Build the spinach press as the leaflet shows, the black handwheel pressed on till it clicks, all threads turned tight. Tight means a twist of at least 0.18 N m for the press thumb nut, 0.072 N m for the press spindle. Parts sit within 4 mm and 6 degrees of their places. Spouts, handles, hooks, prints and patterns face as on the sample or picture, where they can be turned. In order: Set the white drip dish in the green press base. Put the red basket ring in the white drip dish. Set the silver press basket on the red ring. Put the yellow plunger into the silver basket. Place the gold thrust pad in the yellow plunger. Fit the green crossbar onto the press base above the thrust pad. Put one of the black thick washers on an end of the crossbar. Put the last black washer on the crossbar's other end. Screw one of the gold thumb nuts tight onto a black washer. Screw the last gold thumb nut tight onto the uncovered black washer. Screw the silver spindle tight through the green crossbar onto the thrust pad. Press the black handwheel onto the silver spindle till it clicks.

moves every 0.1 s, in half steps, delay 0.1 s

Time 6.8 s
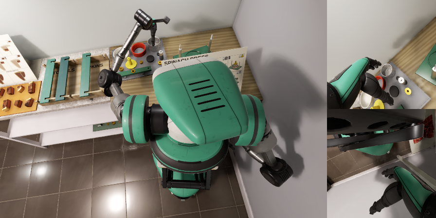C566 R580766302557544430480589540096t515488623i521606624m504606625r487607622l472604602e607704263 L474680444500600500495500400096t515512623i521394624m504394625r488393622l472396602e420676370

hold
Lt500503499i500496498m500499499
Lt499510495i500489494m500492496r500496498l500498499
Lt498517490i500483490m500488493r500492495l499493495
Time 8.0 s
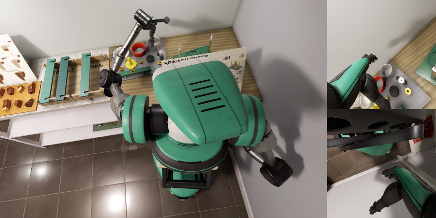C566 R580766302557544430480589540096t515488623i521606624m504606625r487607622l472604602e607704263 L474679444499600500495500400096t514534608i521374611m504374612r487373608l471382591e420676371

L477458503500498500500t501489508i500508506m500507506r500508506l500505504
L453450507500494500500t500492505i500504503m500505503r500505504l500503503
L424452515500490500500t500496503i500499500m500501500
L403462518500490500500t500495502i500506502m500505501
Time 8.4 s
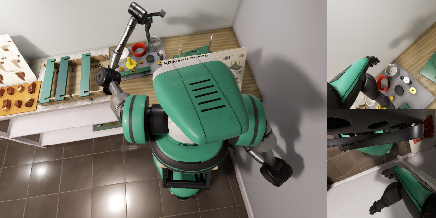C566 R580766302557544430480589540096t515488623i521606624m504606625r487607622l472604602e607704263 L465670446499600500499500400096t515522617i521382617m504382618r487382615l472386595e418671371

L394466520500488500500t500504497i500502501m500501501
L393466520500488500500t500501500i500502502m500501502
L392468521500488500500t500493502i500502501m500500501
L392474522500488500500t500501500i500499500m500500501
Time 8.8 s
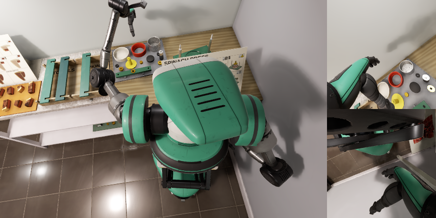C566 R580766302557544430480589540096t515488623i521606624m504606625r487607622l472604602e607704263 L442663450500600500508500400096t515521618i521385619m504384620r487383616l472387596e413667367

L392482522502488500500t500501500i500499500
L393496520501488502500
L399522519500488502500e476494478
L411550518500490500500
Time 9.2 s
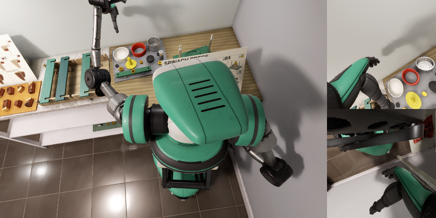C566 R580766302557544430480589540096t515488623i521606624m504606625r487607622l472604602e607704263 L420663454499600500516500401096t515522618i521384618m504384620r487383616l472387596e409664364

L439582512500494500500
L470602507
L491612504
L500612502502498500500
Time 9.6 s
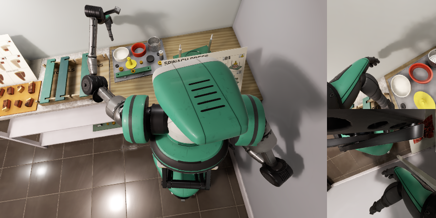C566 R580766302557544430480589540096t515488623i521606624m504606625r487607622l472604602e607704263 L411680456499600499519499402096t515522618i521384618m504384620r487383616l472387596e405669360

L500614500
L500612500
L500604500
L500590500e494522480
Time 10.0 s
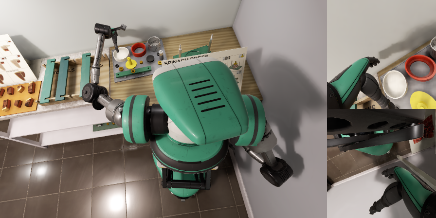C566 R580766302557544430480589540096t515488623i521606624m504606625r487607622l472604602e607704263 L411706456499600500519500402096t515522618i521384618m504384620r487383616l472387596e402680352

L500566500
L500542500
L502522500
L502508500
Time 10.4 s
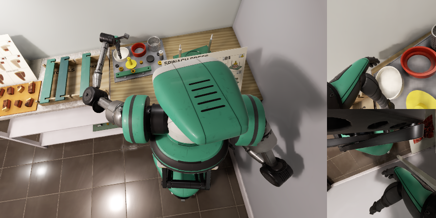C566 R580766302557544430480589540096t515488623i521606624m504606625r487607622l472604602e607704263 L411717456499600500519500402096t515522618i521384618m504384620r487383616l472387596e402683350

hold
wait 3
L496506499
L492516498
L494528499
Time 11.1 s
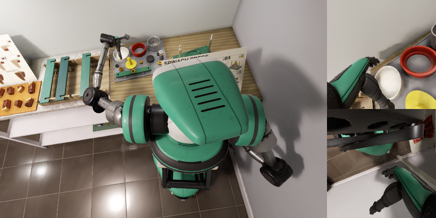C566 R580766302557544430480589540096t515488623i521606624m504606625r487607622l472604602e607704263 L411718456499600500519500402096t515522618i521384618m504384620r487383616l472387596e402683349

L498536500t500497501i500505503m500504502r500503502l500503502
L500534500t500495502i500507504m500506503r500506503l500505504
L500526500i500507504m500506503r500506503
Li500507504m500505503r500505503l500505503
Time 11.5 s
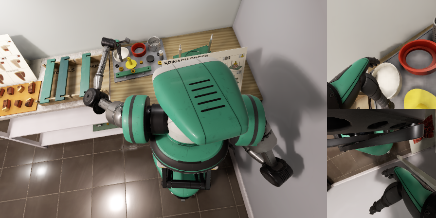C566 R580766302557544430480589540096t515488623i521606624m504606625r487607622l472604602e607704263 L410724456499600500519500402096t515519619i521389622m504388622r488387618l472390598e402685348

L500504500m500505503r500504503l500506504
L500500500t500497502i500501500m500505502r500504502l500506504
Lt500501500m500506501r500505501l500503502
Lm500505500r500506501l500503502
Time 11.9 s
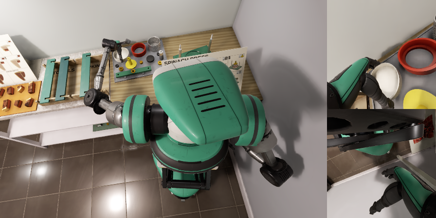C566 R580766302557544430480589540096t515488623i521606624m504606625r487607622l472604602e607704263 L410725456499600500519501402096t515519620i521392623m504393625r488391621l472396602e402685348

Lm500505500l500504502
Lm500505500r500506500l500504502
Lt500494502i500504501m500501500l500502501
Lt500489503i500506502
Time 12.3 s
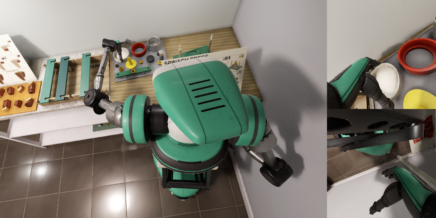C566 R580766302557544430480589540096t515488623i521606624m504606625r487607622l472604602e607704263 L410725456499600501519501402096t515520619i521392623m504398625r488399622l472401605e402685348

Le491482502
L502502500t500490503i500506502m500503501e485466501
Lm500504501e485460503
Lt500490503i500508503m500505501e487460501
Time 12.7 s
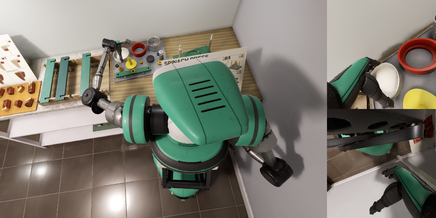C566 R580766302557544430480589540096t515488623i521606624m504606625r487607622l472604602e607704263 L410725456499600500519501402096t515517621i521392623m504397625r488401621l472401605e400680348

Le491464504
Le493468502
Le493468502
Le495470505
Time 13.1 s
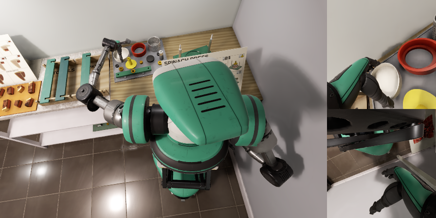C566 R580766302557544430480589540096t515488623i521606624m504606625r487607622l472604602e607704263 L410725456499600500519500402096t515517621i521393624m504397626r488401621l472401605e398673349

Le495470503
L501502502e497470503
Le499476504
hold
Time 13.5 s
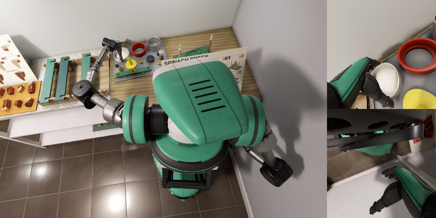C566 R580766302557544430480589540096t515488623i521606624m504606625r487607622l472604602e607704263 L410725456500600500519500402096t515517621i521393624m504397626r488401621l472401605e397667349

hold
hold
L500488500t498491502i500509503
L500472500
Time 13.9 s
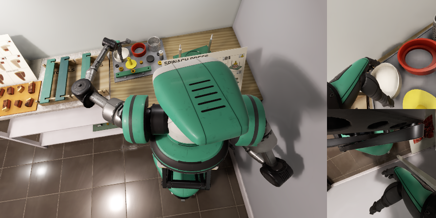C566 R580766302557544430480589540096t515488623i521606624m504606625r487607622l472604602e607704263 L410725456500600500519500402096t516516621i521393624m504397626r488401621l472401605e397666349

L500442500
L502416499
L500396498
L504388499500502502500
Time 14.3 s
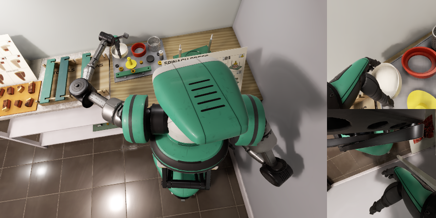C566 R580766302557544430480589540096t515488623i521606624m504606625r487607622l472604602e607704263 L410709456500600500520500402096t515515621i521393624m504397626r488401621l472401605e396663349

L519388498500504502500
L540398495500508500500e507466514
L570420492500512500500e509470514
L593444489500514500500e512484517
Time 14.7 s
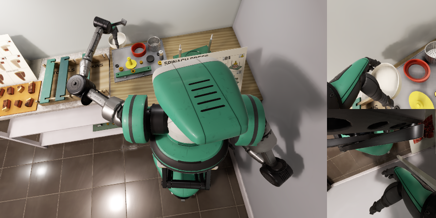C566 R580766302557544430480590540096t515488623i521606624m504606625r487607622l472604602e607705263 L418689455499600500514500401096t515515621i521393624m504397626r488401621l472401605e397657351

L608466487498514500500
L612482486498516500500
L614490486500516500500
L614492488500516500500t499493502i499509503m501506501
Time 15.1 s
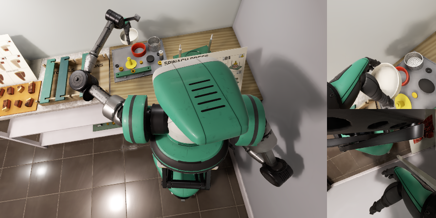C566 R580766302557544430480590540096t515488623i521606624m504606625r487607622l472604602e607704263 L442684452499600500503500400096t515515621i521393624m504396626r488400621l472401605e401656356

L614490488500516500500e529490534
L614488486500516500500
L614488486500516500500
L614490486500516498500
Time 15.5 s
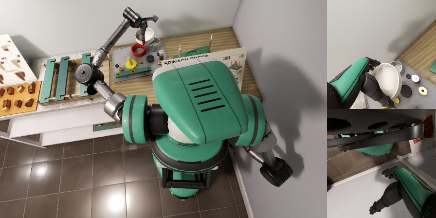C566 R580766302557544430480589540096t515488623i521606624m504606625r487607622l472604602e607704263 L466682450499600500492500400096t515517621i521393624m505397626r488401621l472401605e409654364

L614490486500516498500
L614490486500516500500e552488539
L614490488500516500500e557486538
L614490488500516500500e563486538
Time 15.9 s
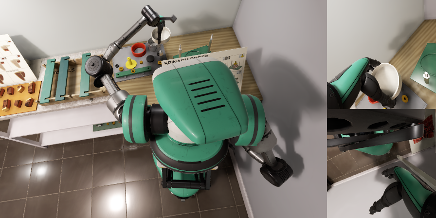C566 R580766302557544430480590540096t515488623i521606624m504606625r487607622l472604602e607704263 L490680447499600500480500402096t515517621i521393624m505397626r488401621l472401605e420652373

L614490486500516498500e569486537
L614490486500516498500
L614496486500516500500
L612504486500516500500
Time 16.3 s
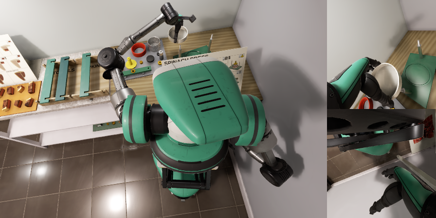C566 R580766302557544430480590540096t515488623i521606624m504606625r487607622l472604602e607704263 L514678445499600500469500405096t515517621i521393624m505397626r488401621l472401605e435650380

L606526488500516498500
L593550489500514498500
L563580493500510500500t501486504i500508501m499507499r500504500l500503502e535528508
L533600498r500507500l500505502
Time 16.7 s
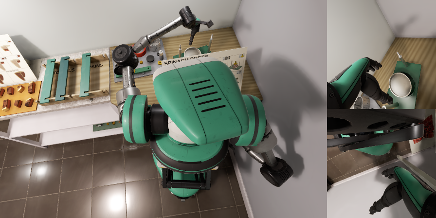C566 R580766302557544430480589540096t515488623i521606624m504606625r487607622l472604602e607704263 L534688442499600500459500409089t514507624i520403627m505403626r488402621l472401605e448654383

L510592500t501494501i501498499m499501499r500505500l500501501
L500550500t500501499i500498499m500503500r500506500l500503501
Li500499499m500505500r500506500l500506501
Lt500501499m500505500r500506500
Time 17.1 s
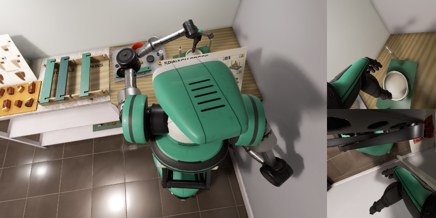C566 R580766302557544430480590540096t515488623i521606624m504606625r487607622l472604602e607704263 L535700442499600500459500409081t515501625i521404626m504407625r488408621l473408608e448659384

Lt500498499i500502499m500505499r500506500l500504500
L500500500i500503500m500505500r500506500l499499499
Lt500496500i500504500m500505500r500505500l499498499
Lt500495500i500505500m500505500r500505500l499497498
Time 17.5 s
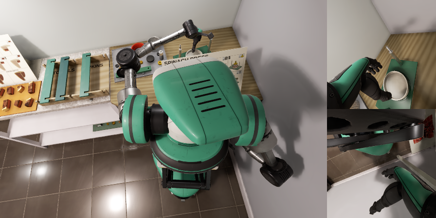C566 R580766302557544430480589540096t515488623i521606624m504606625r487607622l472604602e607704263 L535700442499600500459500409073t515499624i521408626m504415625r488417621l474417611e448659384

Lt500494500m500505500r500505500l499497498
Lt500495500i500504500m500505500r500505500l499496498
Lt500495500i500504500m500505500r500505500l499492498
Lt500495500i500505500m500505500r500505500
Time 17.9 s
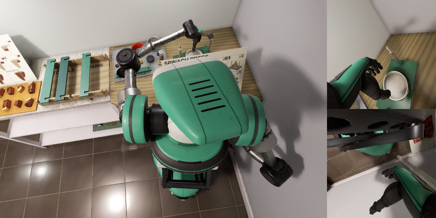C566 R580766302557544430480589540096t515488623i521606624m504606625r487607622l472604602e607704263 L535700442499600500459500409061t515493624i521413626m504421625r488423621l473416611e448659384

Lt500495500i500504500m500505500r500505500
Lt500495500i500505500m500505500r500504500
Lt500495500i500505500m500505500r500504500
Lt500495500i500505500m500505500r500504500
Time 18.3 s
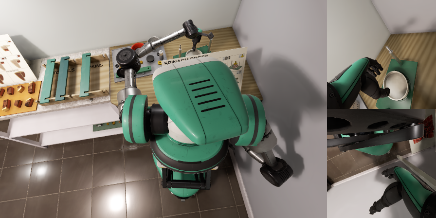C566 R580766302557544430480589540096t515488623i521606624m504606625r487607622l472604602e607704263 L535700442499600500459500409051t515488624i521418626m504426625r488428621l473410609e448659384

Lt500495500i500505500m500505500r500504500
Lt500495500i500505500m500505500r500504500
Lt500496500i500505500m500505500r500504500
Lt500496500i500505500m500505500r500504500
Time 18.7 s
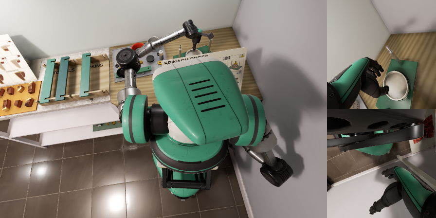C566 R580766302557544430480589540096t515488623i521606624m504606625r487607622l472604602e607704263 L535700442499600500459500409037t515482624i521425626m504433625r488433621l473410609e448659384

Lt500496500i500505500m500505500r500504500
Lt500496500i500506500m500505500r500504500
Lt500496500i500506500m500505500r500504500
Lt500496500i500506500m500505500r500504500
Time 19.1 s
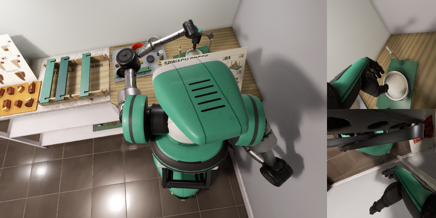C566 R580766302557544430480589540096t515488623i521606624m504606625r487607622l472604602e607704263 L535700442499600500459500409027t515477624i521432626m504439625r488438621l473410609e448659384

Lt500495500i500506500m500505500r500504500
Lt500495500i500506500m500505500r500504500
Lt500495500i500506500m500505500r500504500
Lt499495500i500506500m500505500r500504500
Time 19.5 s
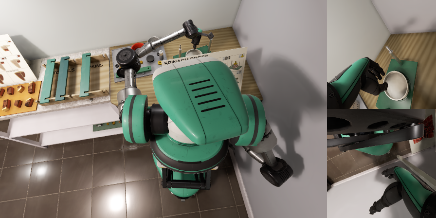C566 R580766302557544430480589540096t515488623i521606624m504606625r487607622l472604602e607704263 L535700442499600500459500409014t516472624i521439626m504445625r488443621l472410609e448659384

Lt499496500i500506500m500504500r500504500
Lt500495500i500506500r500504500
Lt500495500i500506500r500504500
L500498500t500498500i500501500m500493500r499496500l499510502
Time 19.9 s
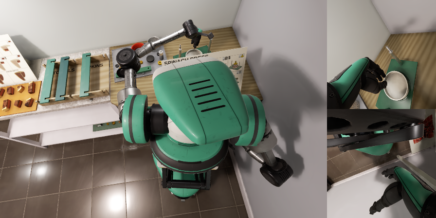C566 R580766302557544430480589540096t515488623i521606624m504606625r487607622l472604602e607704263 L535700442499600500459500409003t515466625i521446626m504449625r488448622l472410609e448659384

L500488500t500505500i500488500m500487500r499487501l501522501
L498474500t500511500i500483499m500481500r499483500l501515500
L485452501500496500500t500516500i500482500m500481500r500482500l501501498
L470434505500490500500t500518500i500481500m500481500r500482500l500488499
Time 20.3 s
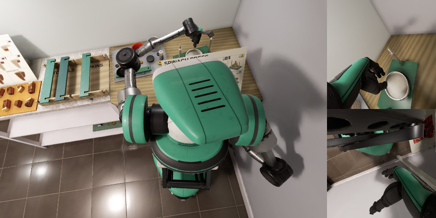C566 R580766302557544430480589540096t515488623i521606624m504606625r487607622l472604602e607704263 L534695442499600500460500408028t515475625i521432625m504431625r487432622l473427610e447657383

L441432513500480500500t500519500i500481500m500482500r501486500l500484499
L415442519500470500500t500519500i500481500m500482500r500481500l500485498
L396462522500464500500t500518500i500482500m500482500r500482500l500486496e446478485
L390480523500462500500t500518499i500484500m500482500r500483499l499487495e443484482
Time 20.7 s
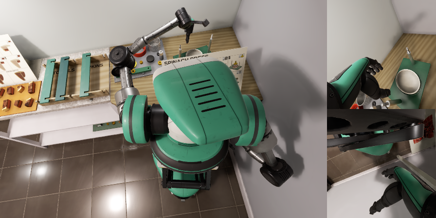C566 R580766302557544430480589540096t515488623i521606624m504606625r487607622l472604602e607704263 L518683446500600501479500402075t515498625i521408626m504408626r487409622l473407608e439652381

L385494524500462502500t500517496i500483496m500483498r500484498l499487494e445492481
L385500526500462502500t500514496i500487496m500486497r500485497l500490495e447500479
L387504526500464500500r500489498l500493496e450500478
L387506524498464500500t500504498i500496498l500496497
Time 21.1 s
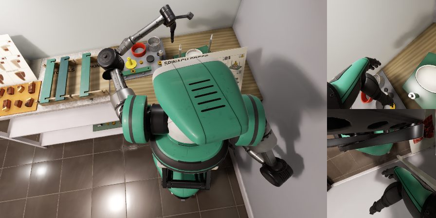C566 R580766302557544430480589540096t515488623i521606624m504606625r487607622l472604602e607704263 L494683451500600500506500400096t515516621i521390622m504390623r487390620l472394601e427651377

L387508524500462500500l500497498
L387512524500462502500
L389520525500462502500
L391528525500462500500
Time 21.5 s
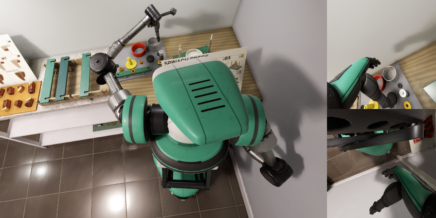C566 R580766302557544430480589540096t515488623i521606624m504606625r487607622l472604602e607704263 L470685456500600500533500406096t515517620i521389621m504388623r487389619l472391599e419653373

L395540524500462500500e475510484
L400552521500464500500e480512487
L413568520500466500500e486520490
L426584517500468500500
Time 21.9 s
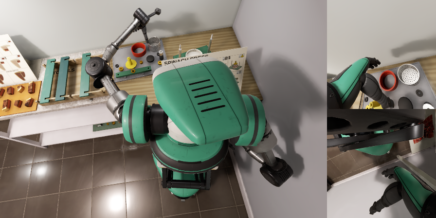C566 R580766302557544430480589540096t515488623i521606624m504606625r487607622l472604602e607704263 L449696461500600500557499418096t515517620i521389621m504388623r487389619l472391599e415656370

L450592513500478502500
L470588507
L487570503
L494546501
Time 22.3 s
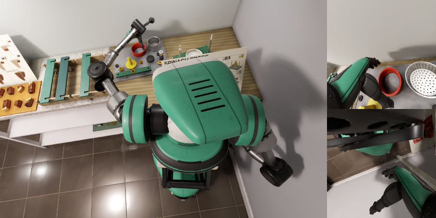C566 R580766302557544430480589540096t515488623i521606624m504606625r487607622l472604602e607704263 L441714463500600499564499423096t515517620i521389621m504388623r487389619l472391599e415663369

L500522500
hold
hold
hold
hold
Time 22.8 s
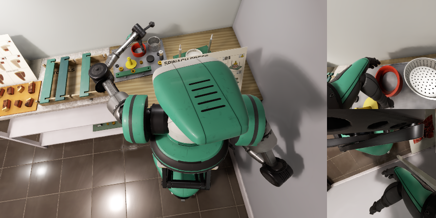C566 R580766302557544430480589540096t515488623i521606624m504606625r487607622l472604602e607704263 L441717463500600499564500423096t515517620i521389621m504388623r487389619l472391599e415665369

hold
L500498500
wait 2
L500508500
L498518500502498500500t500498502i500503502m500503502r500504502l500506504
L498524500t500496503i500505503m500506503r500506502l500507505
L500522500t500495502i500506503m500506502
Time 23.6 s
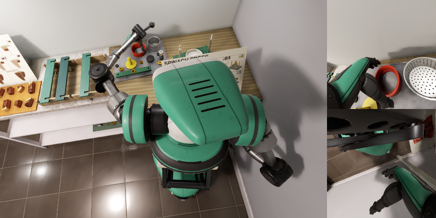C566 R580766302557544430480589540096t515488623i521606624m504606625r487607622l472604602e607704263 L441719463499600500565501424096t515516621i521390622m504390624r487390620l472394601e415666369

Lt500493503i500506503m500506501r500505501l500503502
L500504500t500492502i500505502m500505500r500506500
L500500498t500492501i501500500m500505500r500506500
Lt500503499m500505500r500505500l500503502
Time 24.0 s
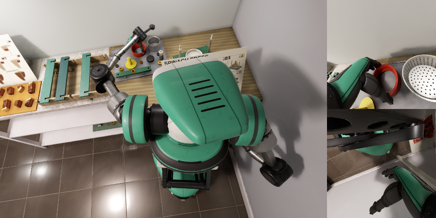C566 R580766302557544430480589540096t515488623i521606624m504606625r487607622l472604602e607704263 L441722463499600500565501424096t515510624i521396625m504396625r487397622l472398604e415666369

Lt500496501i500501500m500501500
Lt500490503i500505502m500502501
Lt500481503i499507502m500502500
Lt500479503i499509503m500505501
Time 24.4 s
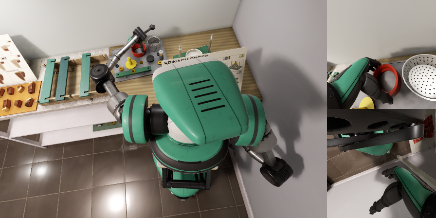C566 R580766302557544430480589540096t515488623i521606624m504606625r487607622l472604602e607704263 L441722463499600500565501424096t515508624i521395625m504397625r487401621l472401605e415666369

Lt500482503
Lt500484502i500511503m500508501
L500502502
hold
hold
